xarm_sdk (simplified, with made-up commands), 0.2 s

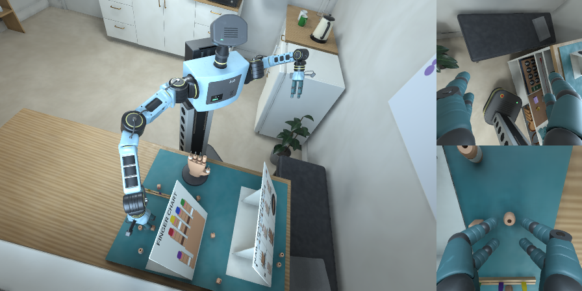R 455 -592 41, 0 0 -100, -71 -70 0, 32, tips 19 -24 131, 19 24 131, -19 24 131, -19 -24 131. L 245 466 251, 50 -13 -85, 43 -82 38, 112, tips 19 66 131, 19 -66 131, -19 -66 131, -19 66 131. Base. Camera 820 -607 1051, -45 42 -79, 53 84 15
right.set_servo_cartesian([455.4, -592.5, 40.6, 179.9, 0.3, -45.2])
right.set_gripper_position(242)
right.move_thumb(18.6, -23.9, 131.1)
right.move_index(18.6, 24.1, 131.2)
right.move_middle(-18.6, 23.9, 131.0)
right.move_ring(-18.6, -23.9, 130.9)
left.set_servo_cartesian([244.9, 465.9, 250.8, 155.8, -20.8, 36.9])
left.set_gripper_position(850)
left.move_thumb(18.6, 66.1, 131.0)
left.move_index(18.6, -66.1, 131.0)
left.move_middle(-18.6, -66.1, 131.0)
left.move_ring(-18.6, 66.1, 131.0)
base.move(0.0, 0.0, 0.0)

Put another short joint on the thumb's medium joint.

right.set_servo_cartesian([455.4, -592.6, 30.6, 180.0, 0.1, -45.2])
right.set_gripper_position(243)
right.move_index(18.6, 24.7, 131.2)
right.move_middle(-18.6, 23.6, 130.7)
right.move_ring(-18.6, -23.5, 131.2)
base.move(0.0, -0.1, 0.0)
